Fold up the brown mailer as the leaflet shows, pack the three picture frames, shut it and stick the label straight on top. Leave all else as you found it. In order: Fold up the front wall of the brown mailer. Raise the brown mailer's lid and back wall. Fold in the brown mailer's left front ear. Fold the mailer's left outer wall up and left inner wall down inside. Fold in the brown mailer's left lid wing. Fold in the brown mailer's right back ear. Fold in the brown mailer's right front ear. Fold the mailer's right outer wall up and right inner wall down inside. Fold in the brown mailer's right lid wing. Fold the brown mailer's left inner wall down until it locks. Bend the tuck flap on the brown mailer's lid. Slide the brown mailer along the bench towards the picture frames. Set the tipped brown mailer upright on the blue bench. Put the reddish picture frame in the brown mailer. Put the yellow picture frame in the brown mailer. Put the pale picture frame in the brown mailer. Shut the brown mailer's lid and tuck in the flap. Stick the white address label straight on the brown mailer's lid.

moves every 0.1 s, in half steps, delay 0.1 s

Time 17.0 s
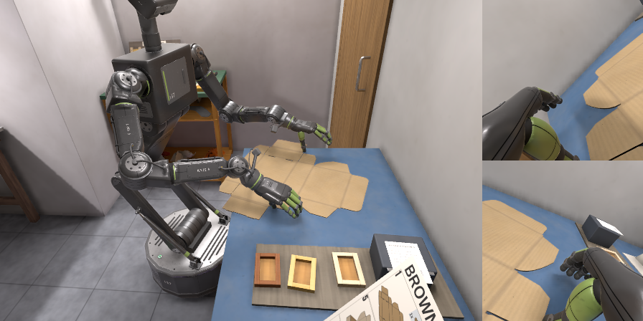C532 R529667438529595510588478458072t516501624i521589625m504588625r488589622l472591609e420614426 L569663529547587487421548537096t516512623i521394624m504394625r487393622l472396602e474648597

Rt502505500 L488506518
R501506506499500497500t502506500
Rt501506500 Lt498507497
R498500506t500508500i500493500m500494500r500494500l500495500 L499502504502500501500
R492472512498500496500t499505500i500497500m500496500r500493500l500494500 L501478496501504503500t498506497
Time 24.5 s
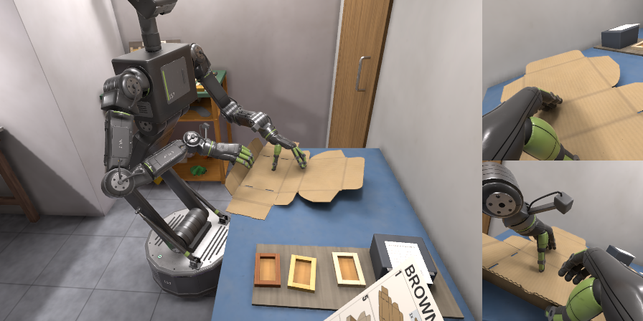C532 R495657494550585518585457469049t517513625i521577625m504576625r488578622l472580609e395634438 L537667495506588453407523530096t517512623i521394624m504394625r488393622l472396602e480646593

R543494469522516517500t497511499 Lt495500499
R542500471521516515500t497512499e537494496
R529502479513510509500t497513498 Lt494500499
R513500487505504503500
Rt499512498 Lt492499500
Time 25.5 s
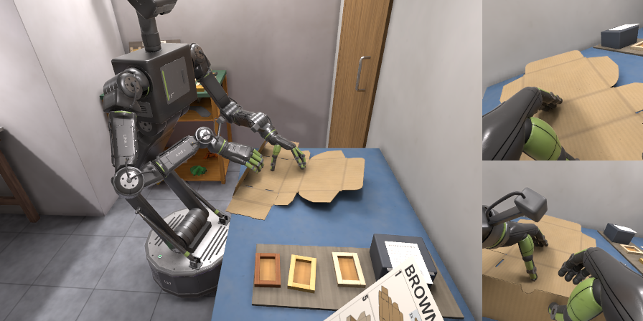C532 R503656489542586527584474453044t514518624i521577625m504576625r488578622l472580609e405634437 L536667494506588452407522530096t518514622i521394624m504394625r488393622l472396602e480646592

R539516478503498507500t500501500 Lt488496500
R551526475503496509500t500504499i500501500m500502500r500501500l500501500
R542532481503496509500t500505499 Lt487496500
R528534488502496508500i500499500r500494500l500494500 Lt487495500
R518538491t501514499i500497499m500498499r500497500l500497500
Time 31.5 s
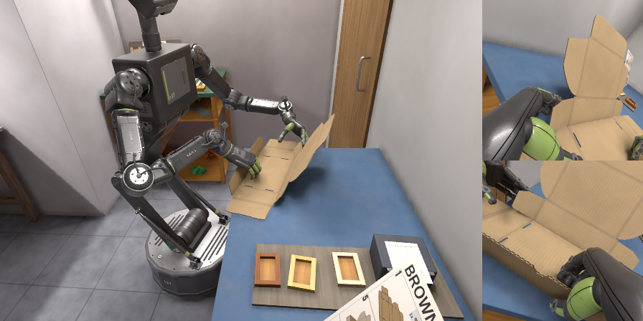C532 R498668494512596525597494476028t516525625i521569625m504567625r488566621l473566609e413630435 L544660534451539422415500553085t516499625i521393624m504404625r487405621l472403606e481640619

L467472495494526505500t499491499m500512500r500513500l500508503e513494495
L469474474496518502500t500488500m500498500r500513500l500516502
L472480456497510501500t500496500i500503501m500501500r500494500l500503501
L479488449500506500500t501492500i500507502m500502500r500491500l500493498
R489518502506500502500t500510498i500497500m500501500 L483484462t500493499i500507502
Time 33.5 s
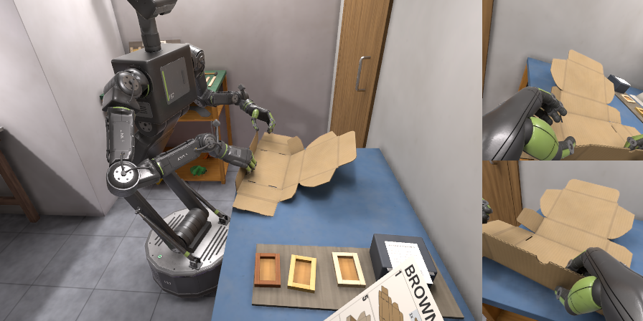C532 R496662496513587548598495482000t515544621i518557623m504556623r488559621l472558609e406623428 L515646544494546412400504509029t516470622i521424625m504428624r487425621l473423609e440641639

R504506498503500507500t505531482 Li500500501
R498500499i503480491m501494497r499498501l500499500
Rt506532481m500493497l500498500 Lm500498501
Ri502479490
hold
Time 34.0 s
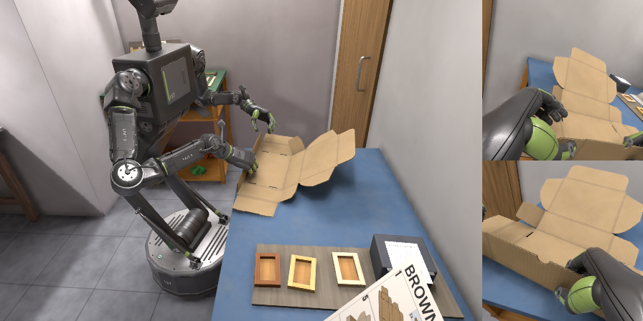C532 R497663496509587549598500482000t515544622i521556624m504555624r488556621l472556609e409622428 L515647544493547412400503509039t515480624i521426626m504425625r487425621l473423609e440641639

L497502501500498500500
R500508500503502502500t505534480 L482532512500488500500
R498520499 L467568523500478500500
R497524498503500502500 L498566511501490503500
R497524498503500502500 L549538485501514506500
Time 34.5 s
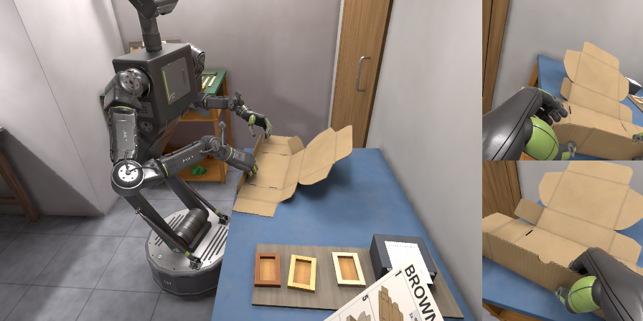C532 R497666496509587549598500482000t514544622i517556624m504555624r487556621l472555609e409623429 L511656547501546411400502500039t515480624i521426626m504425625r487425621l473423609e429642637

R498522499t506533480i502478490m501492496 L574512466504526505500
R498518499504502505500 L567502456508528503500
Rt506534479r499501503l500499500 L543494440510528500500
L524494429511528498500
L506494434508524498500t503492501
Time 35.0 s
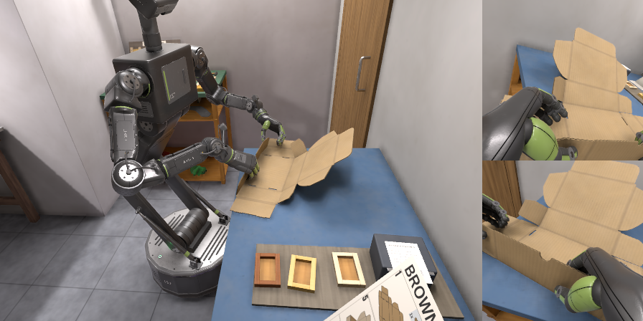C532 R498667496509587549598500481000t516545622i521558625m504555624r488554620l472555609e409623429 L525659536479551416403499523047t512488624i521426626m504425625r487425621l473423609e458639639

Rt505532480i498478490r499499501 L495496448506520499500t504488501
R484516506 L489498456506520499500t505485500
L485498458506520502500t506481499
L474498456506522502500t506479499
L461498454509524501500t506478498
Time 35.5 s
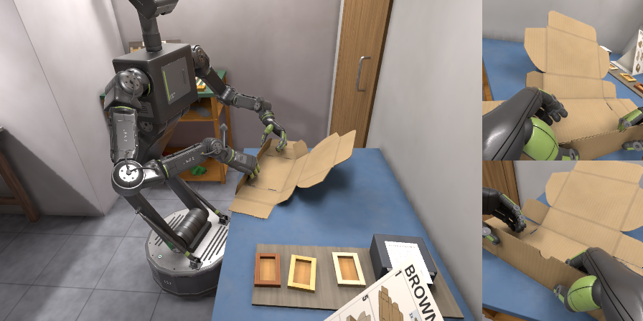C532 R499667495509587548598500480000t519545622i526559626m504554624r489551619l472554609e409623429 L521660524460556428411496546047t514488625i521426626m504425625r487425621l473423609e474638630

L452498464512524501500t505479498
L450496478512520501500t503482497
L479474503506502499500
Ri494480491r499499502 L514448529496480495500t500495499i500498500m500499500r500499500l500499500
L534444553494468491500t499513501i500486500m500487500r500487500l500487500
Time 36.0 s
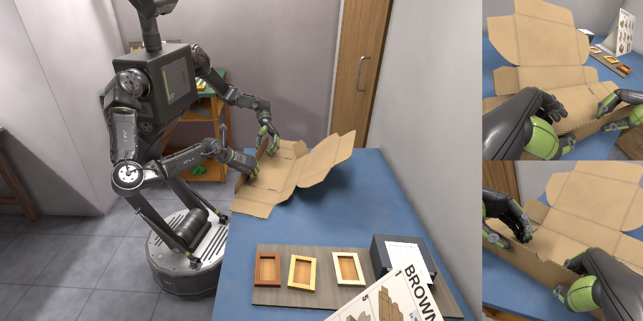C532 R498667495509587548598500481000t519544623i526558626m504554624r488553619l472554609e409623429 L514657521453561436416492553030t518471623i521426626m504425625r487425621l473423609e477638628

L536458564493466488500t499529502i500475500m500475500r500476500l499477496
L531476572493466488500t498536500i500473498m500472499r501477501l500480493
L526488579495466487500t498528498m500481499r501485500l501490496
Rt502535478i493482491m500494497 L527492581495466487500t498515497r500491499l500493496
R489512509 L528494580495466487500r500494499l499494497
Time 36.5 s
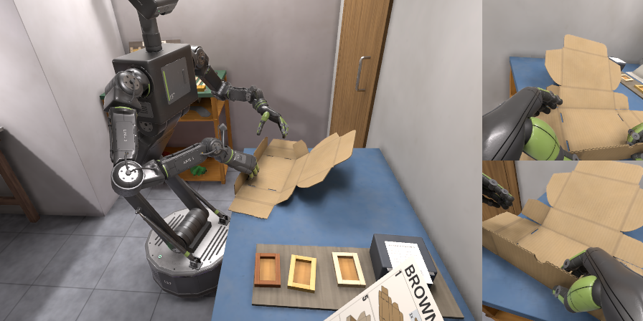C532 R498667495509587548598500481000t518544623i523557625m504554623r488552619l472554609e409623429 L525649541486560421402506521096t515510624i521395624m504394625r488397622l473399604e462634643

R497486505509500516500 L530498581496468485500i500499500
R504454501511502530500t504533479i503480491m501492496r501498500 L533504583497470486500t500501500
R516436499513502533500 L539510585497470486500
R518442495515500535500r501497499e561458493 L543516585499472484500
R522450493514500536500t503530482i504482492m501493497r500499499 L545520587500472486500
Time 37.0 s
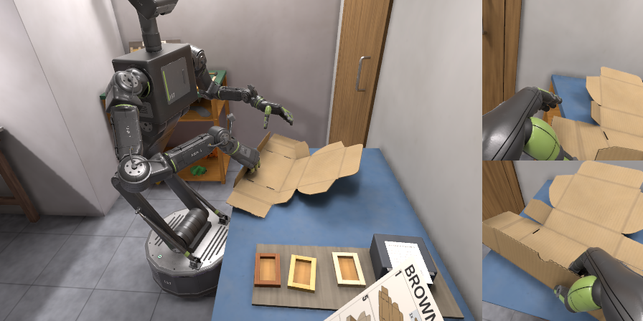C532 R499658496492584554596521482000t517545622i516557624m504554623r488551620l472554609e416619427 L535650561514558420402518496096t515513623i521394624m504394625r488393621l472395602e448634647

R523456491511500534500t503533480i504480491r500498499 L543518585499474487500
R515470496507500522500 L526512557500482490500
R506486499503500509500t500528484i501483493m500494497r500499500 L510504521
Rt501526486i504483493
Rt501529483i503481492r500498499
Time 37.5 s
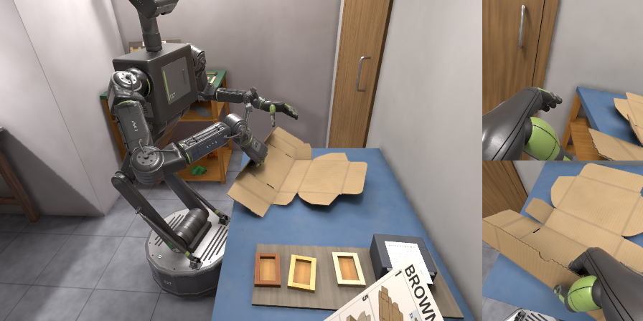C532 R503650494475576560590541484000t518545622i521557625m504554624r488551620l472554609e428612428 L543654576531556423405526481096t515512623i521394624m504393625r488393621l472395602e440635647

Rt499525486i500486494m501496498
Ri497489496r500499500
Rt497530483m500496499
R499500502t496524487i498489496m500497499r500501500 L497496501
Rt498526486i499485494m500495498r500499500
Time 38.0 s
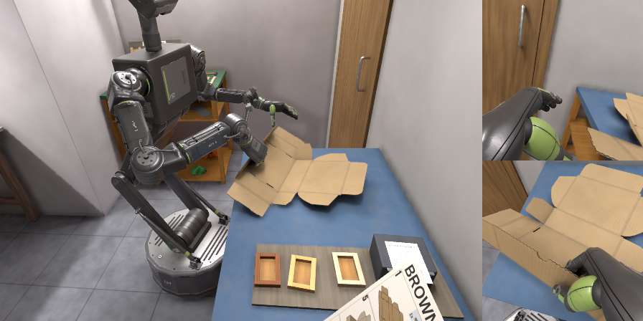C532 R502650494476577560590541484000t519545622i521558625m504554624r488550620l472554609e428612428 L543653576531556423405526481096t515512623i521394624m504393625r488393621l472395602e440635646

Rt499529483i499483493m501494497r500498499
Rt499533480i499481492m501493497 L498498499
Rt498529483i499483493m501494497
Ri498484493m500494497
Rt496523488i498489496m500496498r501500500 Le495508489
Rt496524487i499487495 Le488520475
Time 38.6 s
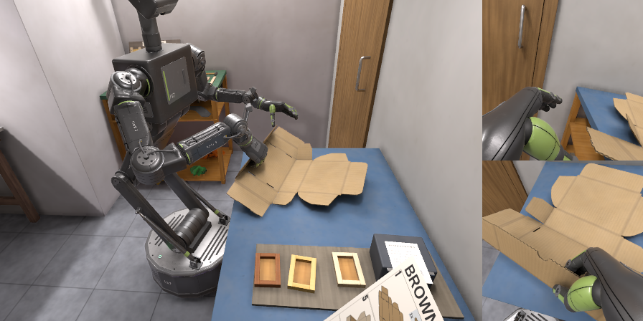C532 R503650495476576560590541484000t519545622i522558625m504554624r488550619l472554609e428612428 L543653576531556423405526481096t515512623i521394624m504393625r488393621l472395602e440635646

Rt497528484i499484493m500495497r500499500 Le482530463
Rt496523488i499487495m500496498 Le482534456
Rt496522488 L498498499e482536449
Le482536442
Rt496523488 Le486530449
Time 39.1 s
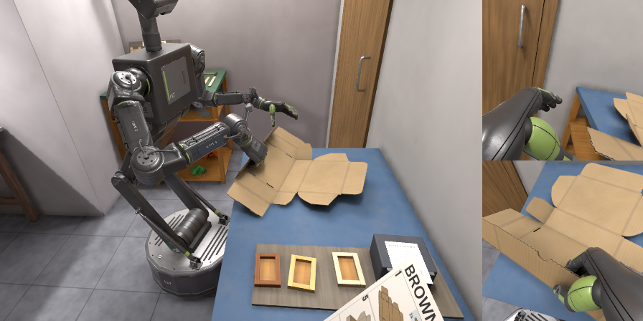C532 R503651495476576560590541484000t518545623i521558625m504554624r488551620l472554609e428612428 L543653576531556423405526481096t515512623i521394624m504393625r488393621l472395602e436642637

L498498499
hold
Rt496526485i499485494r500498499
Rt495523488i499487495m500497499r500499499
Lt500499500i500501500m500502500r500501500l500501501
R492508502501502491500 L498498496498508503500t500488501i500512501m500513500r500512500l500509505
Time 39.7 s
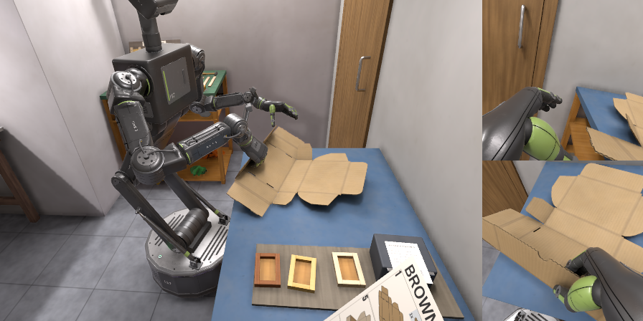C532 R503650495476576560590541484000t518545623i521558625m503555624r488551620l472554609e428612428 L543653576531556423405526481096t515512623i521394624m504394625r488393621l472395602e434646630

R481524506500504478500t495524487i500486495m501496499 L496498492495522511500t500488501i500515501r500512500
R474536509496504471500 L492498487493528514500t500485500i500513500m500512500r500512500l500508504
R474538509493502471500t496528484i499484494m501495498 L487498484493530514500t500487500i500512500m500512500r500512500l500511503
R480538508490498472500t497531481i498483493m500494497 L474500468494524513500t500486500i500512500m500512500r500512500l500511502
R483542508490496472500t498533479i498482492m500493496 L454506447494516513500t500486500i500512500m500512500r500512500l500512501
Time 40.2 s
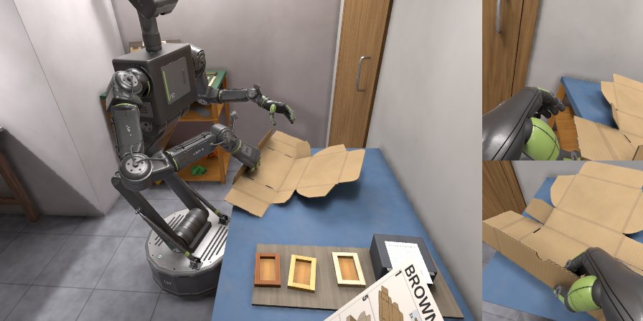C532 R499658496494582557596521481000t518545623i522558626m504554624r488551619l472554609e418617427 L540653572509554416401516500063t515492624i521415625m504413625r488412622l472411609e442639642

R485548504490494472500t498534479i498481492l500499500 L442510429492510512500t500495500i500505500m500511500r500511500l500506500
R486552503489492473500t497533479m501493497 L439512422492510512500t500497500i500505500m500505500r500505500l500505500
R492540502492494480500t496530482i498482493m501495498 L444512418493510510500t500498500m500504500r500504500l500504500
R494520501t495525486i500484494m501497499r500503502 L454510415493510510500t500497500
R497520501499500502500t502528484i499480491m501494497 L472506435494508508500t500495500i500502500m500502500
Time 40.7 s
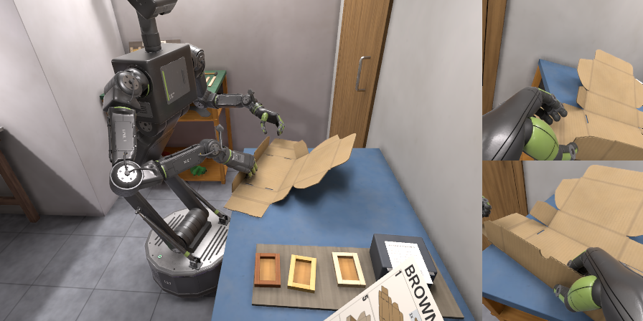C532 R496667497511586549599496486000t518546622i520559626m504554623r488548617l473553609e408624429 L525656552494548413401506509042t515483624i521425625m504425625r488424622l472422609e440642637

Rt502531482i499477490m501492497r500503502 L490504469t501485498i500508499m500504499
Rt502533480i499477490 Lt499500500i501500500m500499500
Rt502532480m501492497 Lt500504500m500499500
Ri500477489
R498518503 Li500498500
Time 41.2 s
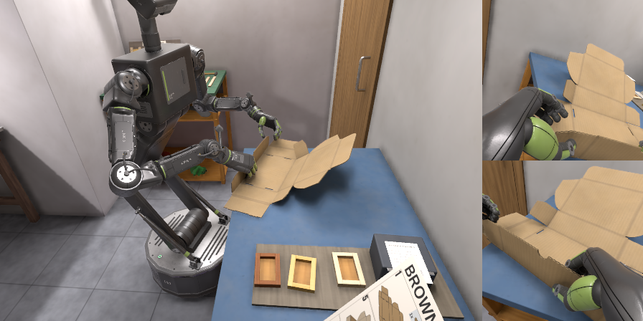C532 R496668497511587548599495486000t521545623i524558626m505553623r489548617l474553609e407624429 L522657546491546412401503512037t515479624i521427625m504426625r488425622l472423609e440645632

L504500501
L506502502
hold
hold
R496514502t500529483i501480491m500493497 L491510482512508501500
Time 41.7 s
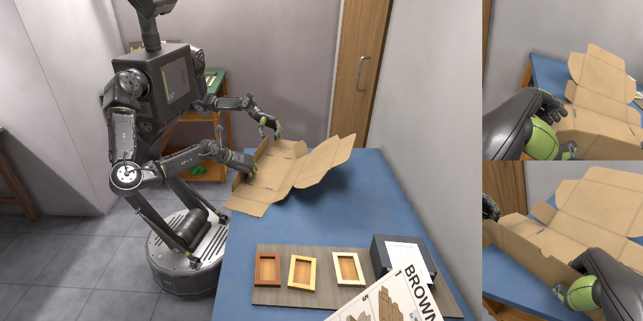C532 R496668497511587548599495486000t521546622i519558625m505553624r489548617l473552609e408624429 L523657546491546412401503512040t515481624i521426625m504426625r488425622l472423609e440645632

R496508502t500514494i501491497m500497499r500502501e501496498 L478520461523518499500e522510481
R496504502t500499500i498500500m500501500r500501500l500501500e502496497 L473524450526522498500
R497496505502502501500t499499500i495502500m500503500r500502500l499502500e503498499 L473524455524520500500
R500470510500506500500t499497500i498504500m500504500r500504500l500504500e506502502 L484520474517512500500
R507444515499510497500t494503500i501495499m499501501r499502504l499500500e514502505 L494514491
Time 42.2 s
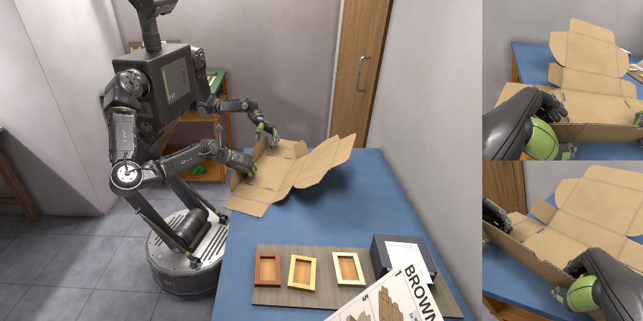C532 R496667497511587548599496485000t521542623i520559626m505555624r489550617l473554609e408623428 L517664537479562425404500527040t515481624i521426625m504426625r488425622l473423609e445648628

R507454512501508498500t497517493i501487496m500496499 L497508501
R505482503t500529486i500481493m500492497
R503496499501500503500t503533481i499481491m500491496r500496498 Ll496501501
R501498498502500504500t504535478i499480490r501494497
R500498500 Ll495501501
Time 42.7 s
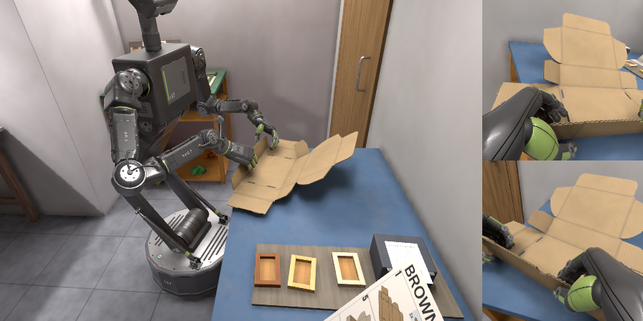C532 R497660499512587548598497480000t517544623i521556625m503555624r487552621l472554609e410623429 L517664537479563426404501528039t515481624i521426625m504426625r488425622l475423609e446648628

R500498500t504534479
R499498497501500503500i504479491m501491496 Ll494501500
R499500497t504532480 L499504502498500503500l494500500
R501514496502494504500 L506496516491498503500
R501524496502490504500 L512486532485496504500
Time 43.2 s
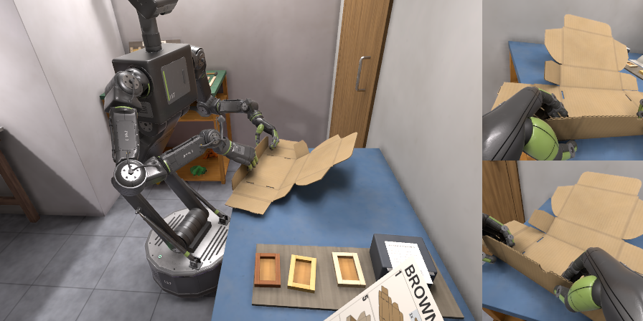C532 R498660499511587549598498481000t517545623i516557625m503555624r488551620l472554609e411623429 L517664537479562425404501528039t515481624i521426625m504426625r488425622l475423609e446648628

R501518498 L518480541481494506500l494500500
Ri503478490 L517478538482492505500l498500500
R496512502499500504500 L513484523489494502500l502500500
L504494508
Ll503500500
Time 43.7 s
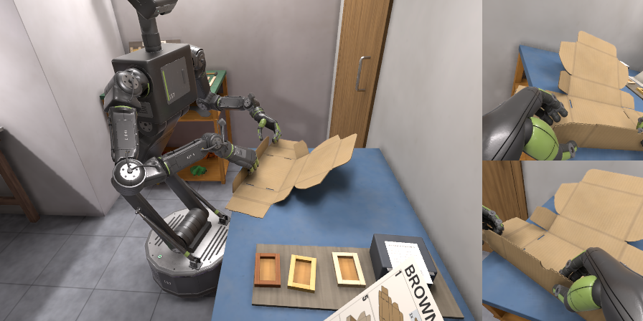C532 R498662498508586550599499485000t520545622i523557625m503553624r488549619l472554609e411622428 L520660544481552417403501523039t515481624i521426625m504426625r488425622l471423609e445644634

hold
R497508508t499532481m501494497
hold
hold
L497498501
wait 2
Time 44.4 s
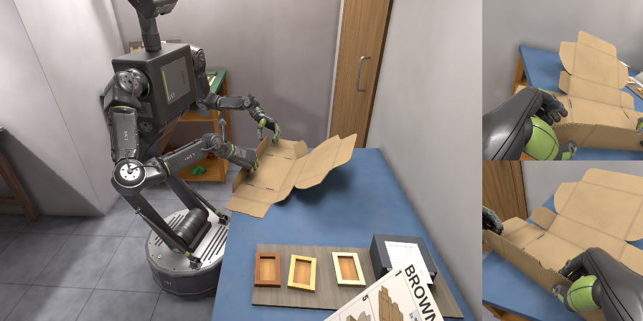C532 R498663498508586550599500485000t521545623i523557625m504553624r488549619l472554609e411622428 L520660544481552417403501523039t515481624i521426625m504426625r488425622l473423609e445644634

L501500503
Rt498531481m501493496
R495508507 L516502499499502502500
R494510505501498506500 L542508488496502502500
R494512505 L557508474496506502500
R495512504 L553502454499514502500
L537496438503522499500
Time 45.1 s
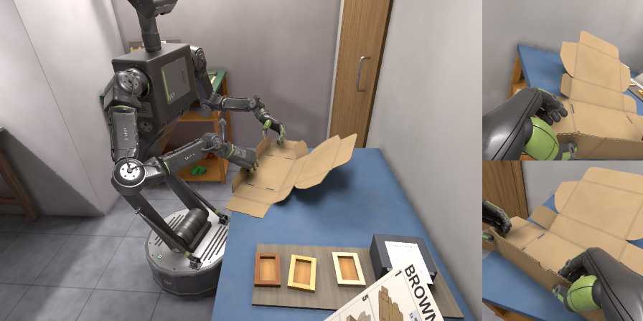C532 R498663498507586550599501485000t521545623i523557625m504553624r488549619l472554609e411621428 L527661542478550416403500525040t516481624i521426625m504426625r488425622l473423609e452645631

L518494428504526498500t499498500
Rt497531482i496477489 L503496439505522496500
L496500463504510498500t504494501
hold
L494502491t506491500
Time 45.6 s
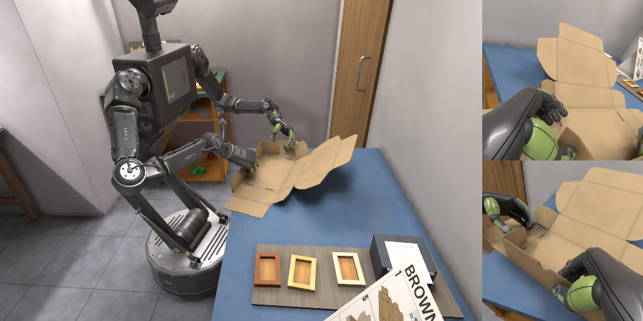C532 R498663498507586550599501485000t520545623i522557625m504553624r488549619l472554609e411621428 L532660529464553424410500543045t511486624i521426625m504426625r488425622l473423609e469645622

L496502492t506492500
Lt506491499
L494502491500498500500t507490499
R495512504501510503500 L490500479502506501500t507489499
R494514505501524503500 L486498464504514501500t508489499
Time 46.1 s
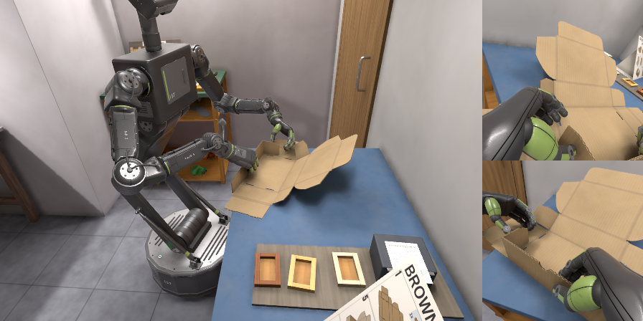C532 R498662498507586550599501485000t520544623i522557625m504553624r488549619l472554609e411622428 L532661529463554424410499544043t512484624i521426625m504426625r488425622l473423609e470645621

R494514505501530503500t496531482r500497498 L483498454504518501500t507491499
R495514504499530504500 L482496459504518501500t504497500
R495514504499520504500 L466498465509522501500t501500500
R496516502499510504500 L445500467512528501500t500503501
Ri498480490r502493496 L436500480512526501500t499505501
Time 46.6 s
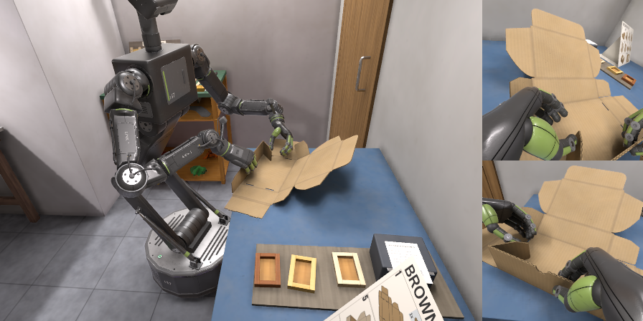C532 R498662498517586548594501465000t519544623i522556625m504555624r487553620l472554609e409628432 L526661519450557434419496558032t519473624i521426625m504426625r488426622l473423609e476644616

L437502496512522501500t498506501
R493516503t502534479r501498500 L458502505509512501500t498506500
L479500505t499509501
L514476515497488501500t500512501
L542448531493474495500t500518501i500497500m500497500r500497500l500497500
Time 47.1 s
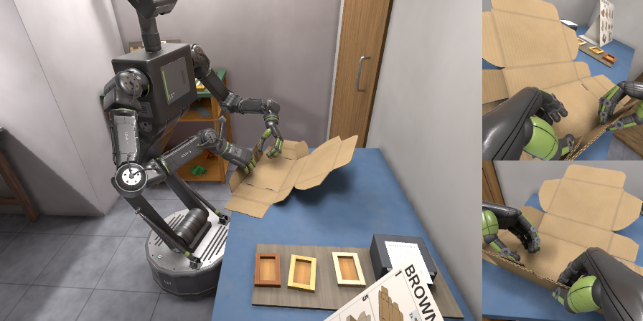C532 R497663499517586548594501465000t518541624i519553624m504554624r488553621l472554609e409628433 L514660518441561448429491570030t516471623i521426625m504426625r488426622l473423609e478643616

L554444549491466492500t501530499i500485500m500485500r500485500l500486499
L553458561492466490500t501541496i500474500m500477501r500478500l499478495
Rt502534480i501480490r500496498 L547476569492466490500t500531496i500476500m500475501r500474500l499479493e459500542
L542488573492466487500t499511498m500482500e450502541
L540496576492464487500t499497501i500494499r500490499l500494497
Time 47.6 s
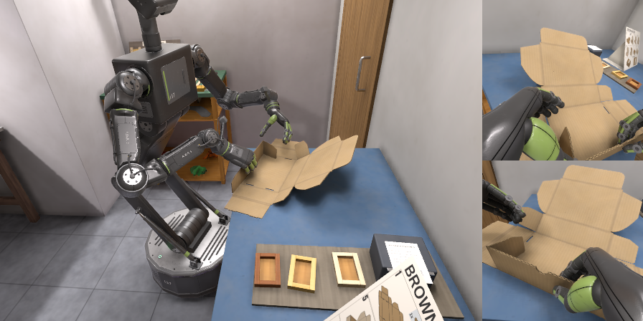C532 R498662498518586548593501464000t518544623i519555624m504555624r488554621l472554609e409628433 L527650530462561430412500548096t516515622i521400626m504403626r488403622l472402605e472641626

R497512501 L540498576493466488500
R502490497507498515500 L545502577495468487500r500499500
R512462493512494528500t502533481i501479490m501490495 L550504576495468487500
R520446489516492530500 L553512578495470487500
R522448489516492530500 L555516579497472486500
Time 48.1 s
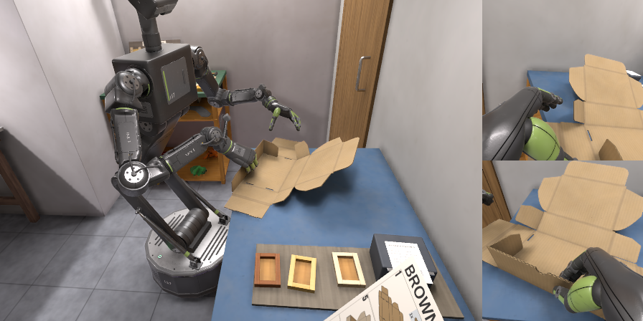C532 R499659498508585552594511466000t518544623i519555624m504555624r487554621l472554609e414625431 L541650550493559419403514518096t515513623i521396625m504394626r488393622l472396602e459641635

R523454487517492531500e554458491 L557518580497474486500
R523458487516492530500 L555516576497474486500
R515472493511494520500i501477489r501497499 L535510548498482489500
R504488498 L510504517
hold
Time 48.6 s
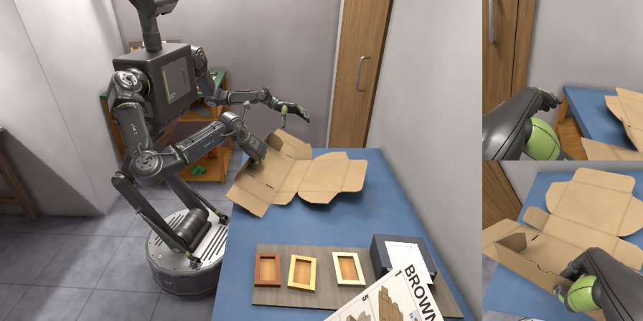C532 R504648496483576562589538477000t518544623i519556625m504554624r488552620l472554609e426616429 L556654569518556419403526496096t515513623i521396625m504394626r488393622l472396602e454641637

hold
Rt501531482i500476488
L498498499
hold
R497500498
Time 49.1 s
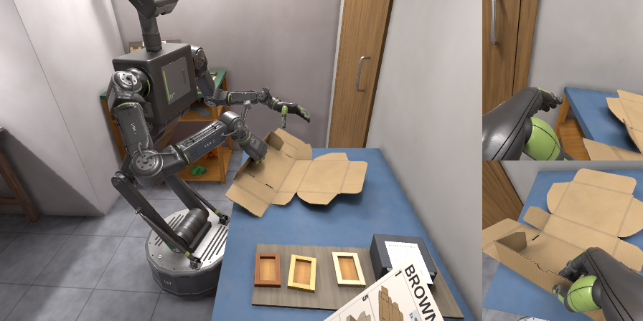C532 R504648495483576563589539477000t519544623i521556625m504554624r488552620l472554609e426616429 L556654569519556419404526495096t515513623i521396625m504394626r488393622l472396602e454641637

hold
hold
R498498499
hold
hold
hold
hold
hold
hold
hold
Rt499531482i498476487r500499500
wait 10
Rt498531483i499475487r500498499
hold
hold
hold
hold
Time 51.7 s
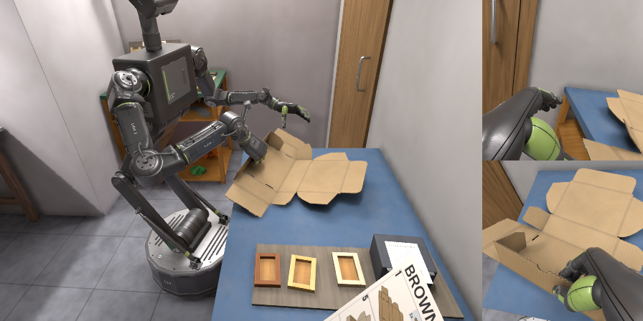C532 R504648495483576563589539477000t519544623i521556625m504554624r488551620l472554609e426616429 L556654569519556419404526495096t515513623i521396625m504394626r488393622l472396602e454641637

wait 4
L497518498
L495538494
L490536483500502500500
L486520474
L484508467500500500500
